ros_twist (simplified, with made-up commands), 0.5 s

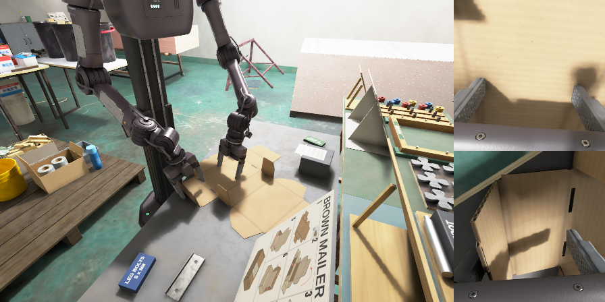R 422 -162 29, 23 21 -95, 0 98 22, 84. L 433 12 17, -1 -23 -97, 100 -6 0, 100. Base. Camera 951 -504 605, -59 58 -56, 70 71 0

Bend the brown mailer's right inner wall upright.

right_twist: {linear: {x: 0.002, y: 0.037, z: 0.001}, angular: {x: 0.01, y: 0.01, z: 0.00}}
right_gripper: {position: 0.084}
left_twist: {linear: {x: 0.000, y: 0.000, z: 0.000}, angular: {x: 0.00, y: 0.00, z: 0.00}}
left_gripper: {position: 0.100}
cmd_vel: {linear: {x: 0.000, y: 0.000}, angular: {z: -0.002}}
